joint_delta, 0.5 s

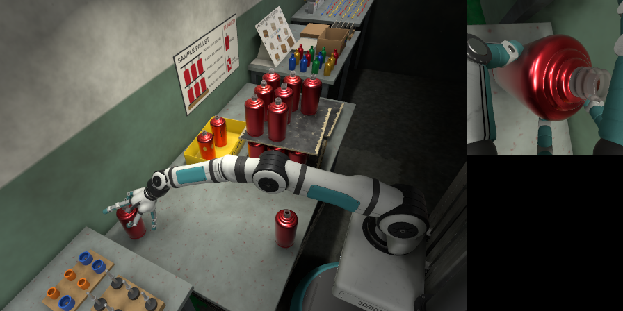R joints -10 73 42 35 27 42, 936 216 129, 60 37 -71, 53 -85 0, 74, tips 0 -50 146, 100 -32 139, 25 38 147, -24 32 146, -100 -33 139. Torso joints 590. Base. Camera 209 583 1040, 38 -62 -69, -89 -46 -8

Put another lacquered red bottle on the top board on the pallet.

R528298739561471432485t500532488i490504506m482471487r519475487l510504505 B500500500
